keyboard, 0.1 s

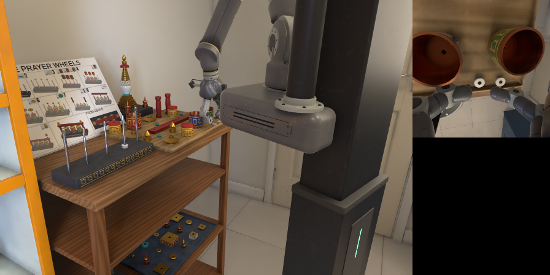R 40 360 1229, 11 98 16, 53 -19 82, 26, tips 0 -26 158, 30 116 165, 0 24 161, -30 125 156. Base. Camera 396, 1 34 94, 100 -2 0

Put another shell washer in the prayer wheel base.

> f8
